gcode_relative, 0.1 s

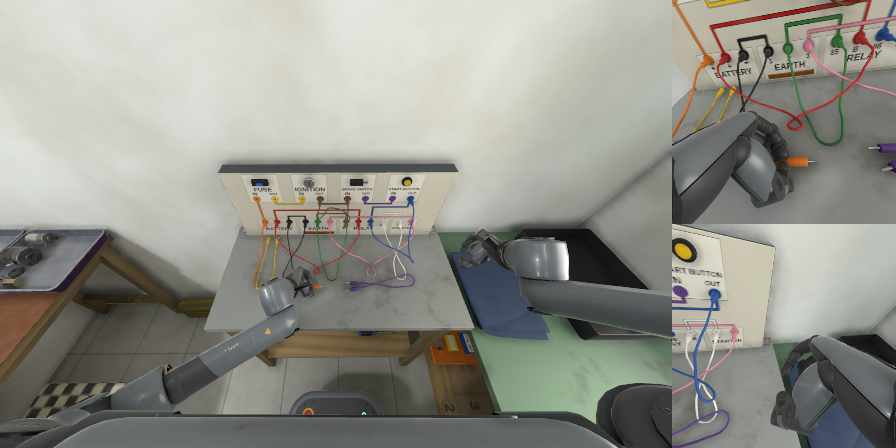R 473 -352 167, 13 34 -93, 82 -57 -10, 11, tips 18 27 107, 26 66 109, 6 44 75, -13 40 67. L 461 83 -2, 2 -44 -90, -93 -34 15, 0, tips 18 -36 107, 25 -53 108, 6 -44 73, -13 -40 66. Base. Head 0 49. Camera 128 0 699, 66 0 -75, 0 -100 0

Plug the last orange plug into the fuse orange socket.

T1 G91 G1 X0.0 Y0.0 Z0.0 A0.0 B0.0 C0.0 S11.3
T2 M100 (middle) 0.0 -0.1 -1.1
